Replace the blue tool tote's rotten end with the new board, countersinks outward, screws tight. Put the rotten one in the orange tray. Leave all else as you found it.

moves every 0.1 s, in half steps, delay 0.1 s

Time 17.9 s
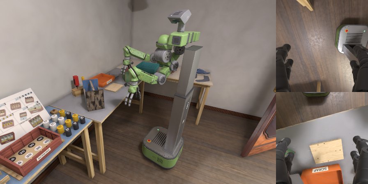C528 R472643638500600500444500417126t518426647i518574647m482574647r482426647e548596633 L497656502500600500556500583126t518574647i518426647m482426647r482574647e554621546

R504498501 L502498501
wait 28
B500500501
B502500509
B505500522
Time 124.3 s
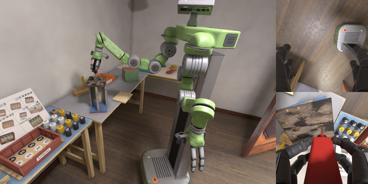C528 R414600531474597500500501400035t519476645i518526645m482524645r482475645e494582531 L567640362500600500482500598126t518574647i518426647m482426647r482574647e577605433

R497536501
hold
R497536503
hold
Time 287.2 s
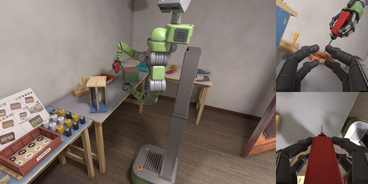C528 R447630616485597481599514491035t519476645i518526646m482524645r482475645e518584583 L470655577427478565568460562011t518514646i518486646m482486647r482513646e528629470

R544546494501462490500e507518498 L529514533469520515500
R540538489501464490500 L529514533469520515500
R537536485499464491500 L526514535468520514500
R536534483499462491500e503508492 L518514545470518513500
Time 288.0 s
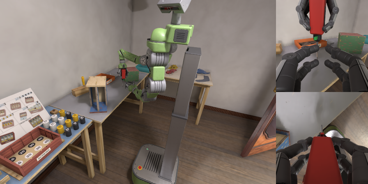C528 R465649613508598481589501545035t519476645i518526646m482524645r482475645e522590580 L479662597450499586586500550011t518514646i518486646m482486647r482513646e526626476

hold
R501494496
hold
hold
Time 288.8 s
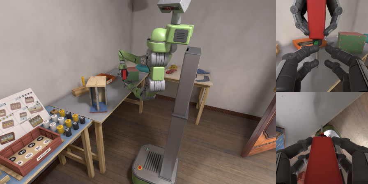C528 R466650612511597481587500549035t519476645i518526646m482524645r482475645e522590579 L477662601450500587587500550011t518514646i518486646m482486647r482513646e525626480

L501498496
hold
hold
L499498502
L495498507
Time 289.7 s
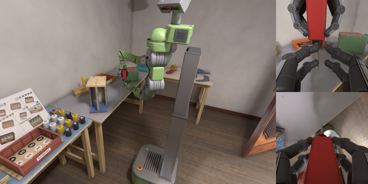C528 R466650612511597481587500549035t519476645i518526646m482524645r482475645e522590579 L475662604450500587587500550011t518514646i518486646m482486647r482513646e524625483

L491496514
L492496510i500499501
hold
L501498498
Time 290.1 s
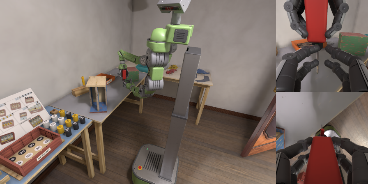C528 R466650613511598481587500549035t519476645i518526645m482524645r482475645e522590579 L473662607450500587587500550010t518514647i518488645m482486647r482513646e522624487

L508498488
L515498476i500497502
L524498455
L530496445i500499500
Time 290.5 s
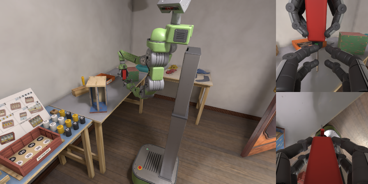C528 R466651612511597481587500549035t519476645i518526646m482524645r482475645e522590579 L474662604450500587587500550012t518514647i518486647m482486647r482513646e523625485

L531498449i500501499
L523498464
L511498481
L503500492502500501500
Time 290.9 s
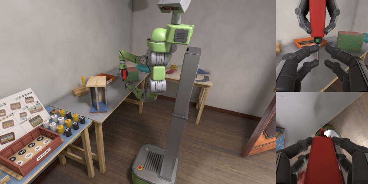C528 R466650612511597481587500549035t519476645i518526646m482524645r482475645e522590579 L480662595450501587587500550012t518514647i518486646m482486647r482513646e526626474

L501498498
hold
hold
hold
hold
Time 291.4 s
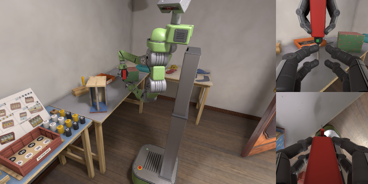C528 R466651612511597481587500549035t519476645i518526646m482524645r482475645e522590579 L479662595450500587587500550011t518514647i518486646m482486647r482513646e527626474

hold
hold
hold
hold
R498488493497508501500
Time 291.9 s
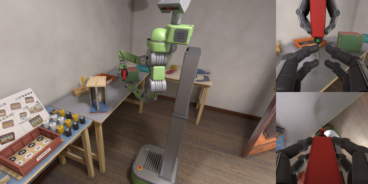C528 R466650612511597481587500549035t519476645i518526646m482524645r482475645e522590579 L479662595450500587587500550011t518514647i518486646m482486647r482513646e527626474

R495480490496516501500
R491468488495526502500
R488462485493534502500
R485456482491536501500
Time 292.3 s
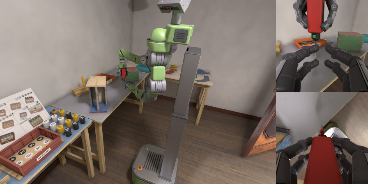C528 R464646611507597476593502537035t519476645i518526646m482524645r482475645e522589580 L479662595450500587587500550011t518514647i518486646m482486647r482513646e527626474

R483454481489536500500
R481450483489538500500
R480448484491538501500
R477444486491538501500
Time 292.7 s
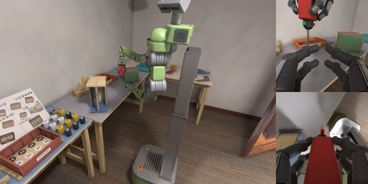C528 R460637607499595468599504510035t519476645i518526646m482524645r482475645e522587581 L480662595450500587587500550011t518514647i518486646m482486647r482513646e527626474

R474440484491538501500
R470434483492536499500
R468430482492536499500e488474504
R464426481494538500500e487474502
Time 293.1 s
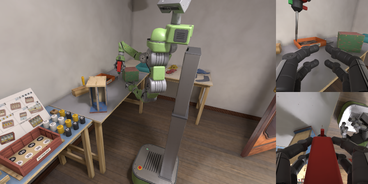C528 R454625604490593464598504482035t519476645i518526646m482524645r482475645e521585582 L480662595450500587587500550011t518514647i518486646m482486647r482513646e527626474

R463426479494538500500e485474499
R461426473496538501500e482472496
R458424468496538499500e481474493
R458428462499538497500e477474486
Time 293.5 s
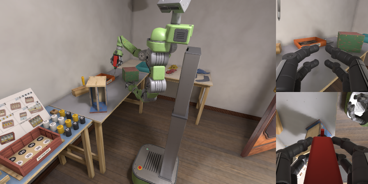C528 R446612601481591464591502459035t519476645i518526646m482524645r482475645e518579581 L479662595450500587587500550011t518514647i518486646m482486647r482513646e527626474

R460434456499538496500e477476481
R460440450499538496500e474482476
R462446444500538494500e474482472
R466454439503538492500e478480467
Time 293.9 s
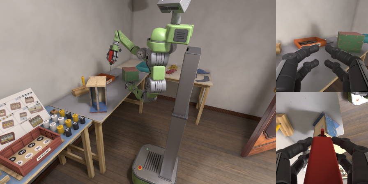C528 R436597591474592470574499433035t519476645i518526646m482524645r482475645e513574577 L479662595450500587587500550011t518514647i518486646m482486647r482513646e527626474

R469460436503538492500e479482463
R475470432503538492500e482486460
R480476429503538492500
R485484429503538491500
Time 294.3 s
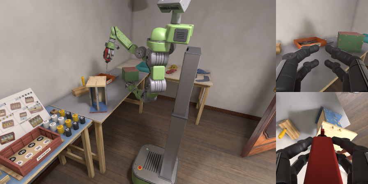C528 R429590579473594480552497415035t519476645i518526646m482524645r482475645e509570570 L479662595450500587587500550011t518514647i518486646m482486647r482513646e527626474

R489490428505538491500
R494494428505536493500
R498498427505536493500
R502500427505538493500
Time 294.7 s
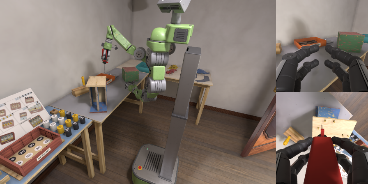C528 R427589564474596490527497404035t519476645i518526646m482524645r482475645e507571560 L479662595450500587587500550011t518514647i518486646m482486647r482513646e527626474

R506504430504536495500
R507518443504530495500
R506530458503522497500
R504530478501512498500
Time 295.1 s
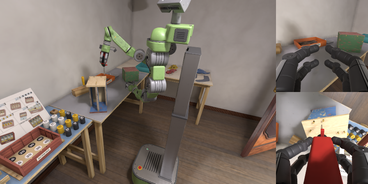C528 R427592551477597499503500400035t519476645i518526646m482524645r482475645e506573551 L479662595450500587587500550011t518514647i518486646m482486647r482513646e527626474

R503520492
R504508501
R504502499
hold
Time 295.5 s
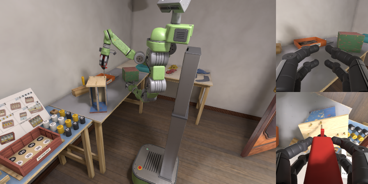C528 R427597550477597500500500400035t519476645i518526646m482524645r482475645e507577549 L479662595450500587587500550011t518514647i518486646m482486647r482513646e527626474

hold
hold
R503496499
hold
R506498502
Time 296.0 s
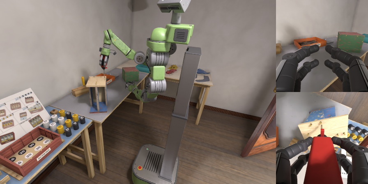C528 R427597550477597500500500400035t519476645i518526646m482524645r482475645e507577549 L479662595450500587587500550011t518514647i518486646m482486647r482513646e527626474

R509500503
R509506503
R506514502
R503522499
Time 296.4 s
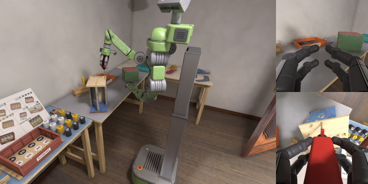C528 R428597550477597499500499400035t519476645i518526646m482524645r482475645e508578549 L479662595450500587587500550011t518514647i518486646m482486647r482513646e527626474

R503526499
R503538499
R500548500
R498546499
